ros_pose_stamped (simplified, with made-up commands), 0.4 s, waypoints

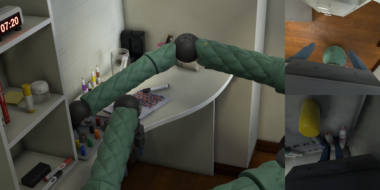R 1031 80 774, 64 4 -77, -6 100 0, 15. L 613 188 865, 0 0 -100, 0 -100 0, 110. Base. Camera 9 1191 1768, 42 -77 -49, -89 -45 -7
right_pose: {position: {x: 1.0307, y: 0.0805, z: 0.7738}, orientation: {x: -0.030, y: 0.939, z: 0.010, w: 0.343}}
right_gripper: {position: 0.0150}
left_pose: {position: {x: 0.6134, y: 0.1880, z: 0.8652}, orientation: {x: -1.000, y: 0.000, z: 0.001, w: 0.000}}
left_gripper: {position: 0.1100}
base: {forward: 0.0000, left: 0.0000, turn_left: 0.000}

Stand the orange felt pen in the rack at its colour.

right_pose: {position: {x: 1.0321, y: 0.0377, z: 0.8582}, orientation: {x: 0.167, y: 0.921, z: 0.087, w: 0.341}}
right_gripper: {position: 0.0000}
left_pose: {position: {x: 0.6133, y: 0.1880, z: 0.8653}, orientation: {x: -1.000, y: 0.000, z: 0.001, w: 0.000}}
base: {forward: 0.0001, left: 0.0000, turn_left: 0.000}
